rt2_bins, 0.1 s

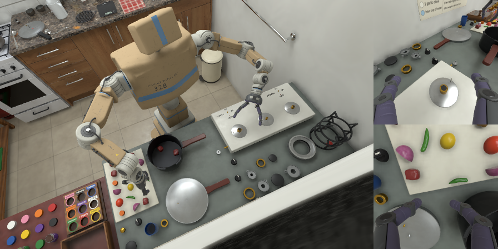R 451 -395 920, 4 1 -100, -91 41 -3, 51, tips 0 -34 146, 0 34 146. L 472 271 985, 49 -69 -53, -82 -58 0, 126, tips 0 75 146, 0 -74 147. Base. Camera 779 -245 1970, -43 19 -88, 54 84 -8

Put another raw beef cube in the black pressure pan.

0 137 115 123 129 127 127 150 128 128 128 128 128 128 128 128 128 128 128 128 0 128 128 128 128 128 128 128 128 128
